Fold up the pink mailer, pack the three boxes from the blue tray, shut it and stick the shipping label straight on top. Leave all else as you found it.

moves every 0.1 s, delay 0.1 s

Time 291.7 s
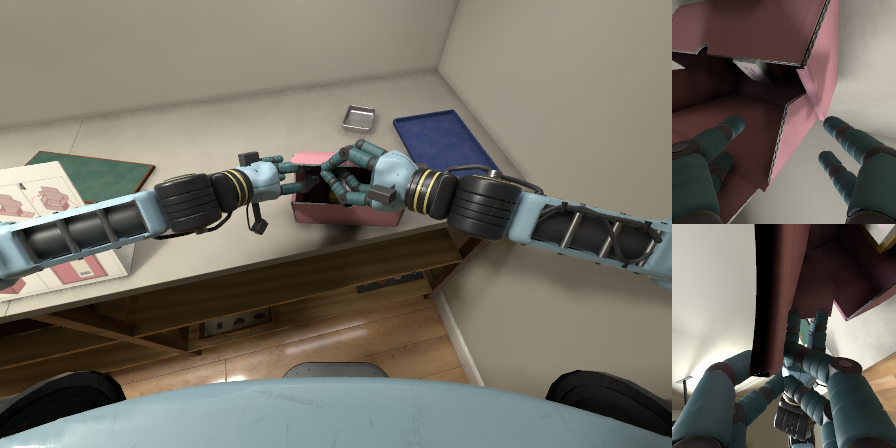C559 R503581330419525553498590456000t519492630i519504630m481505630r481495630e619569274 L482598344553547571415535541070t519543631i519457631m481445629r481542631e385568269 E500558

L476493497493506497500m500506501e486482479
L476497512488510494500m500506501e490478489
L482499526484512491500m500507501e499485505
Ri501469476 L487499536482513489500m500507501e507497518
L494500539481514488500m500506501e516510530
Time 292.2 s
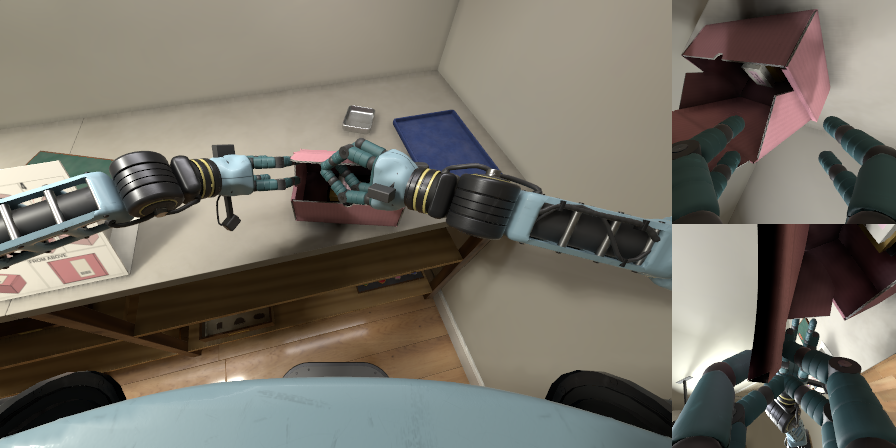C558 R503581331419525554498590456000t519491630i519504629m481505630r481495630e619569274 L474597347564553556423546545070t519543631i519457631m481452630r481542631e382562267 E500558

L495501544478517487500m500506501e527519542
L495502550474519485500
L503504550476519485500
L513508547481516487500m500502500
L526513540489511492500m500500499
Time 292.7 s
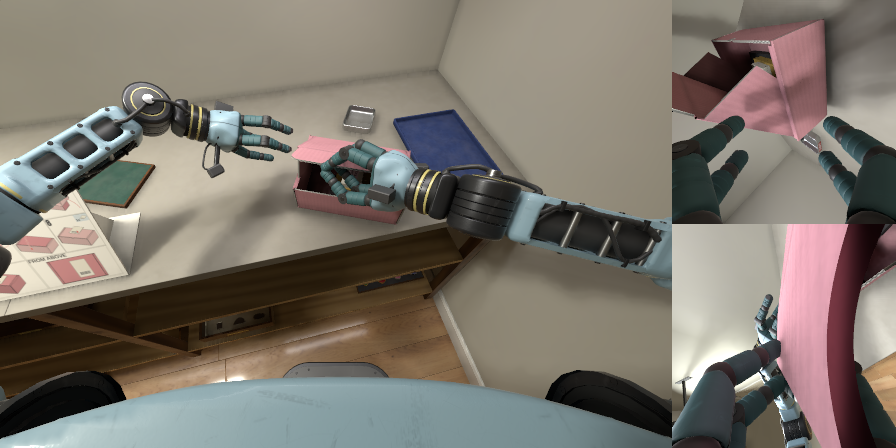C559 R503581330419526553499589455000t519493630i519505630m481505630r481495630e619568274 L473598367585550515448575542070t519543631i519457631m481458632r481542631e402570290 E500558

L536517534
L544517523m500499500
L548514510
L546511500
Ri501468475 L541509496499499501500
